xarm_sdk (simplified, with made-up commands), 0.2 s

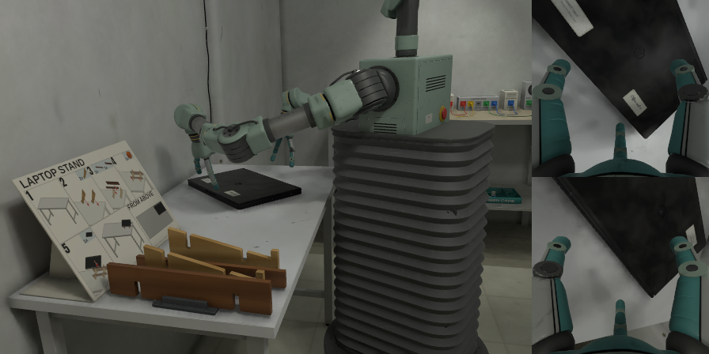R 545 3 846, 13 41 -90, 97 12 19, 142, tips 0 -82 147, 71 41 147, -71 41 147. L 592 261 843, 2 -45 -89, -37 -84 41, 142, tips 0 82 147, 71 -41 147, -71 -41 147. Base. Camera -551 1322 1245, 63 -73 -27, -76 -64 -5
right.set_servo_cartesian([544.9, 3.3, 846.4, 167.9, -22.5, 101.5])
right.set_gripper_position(850)
right.move_thumb(0.0, -81.8, 146.7)
right.move_index(70.7, 40.8, 146.7)
right.move_middle(-70.7, 40.8, 146.7)
left.set_servo_cartesian([591.9, 261.1, 843.2, 155.3, -10.2, -19.0])
left.set_gripper_position(850)
left.move_thumb(0.0, 82.0, 146.6)
left.move_index(71.1, -41.0, 146.5)
left.move_middle(-71.1, -41.0, 146.5)
base.move(0.0, 0.0, 0.0)

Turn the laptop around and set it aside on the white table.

right.set_servo_cartesian([549.4, 31.7, 824.5, 168.9, -19.0, 105.2])
left.set_servo_cartesian([611.7, 268.6, 822.9, 158.1, -1.7, -16.3])
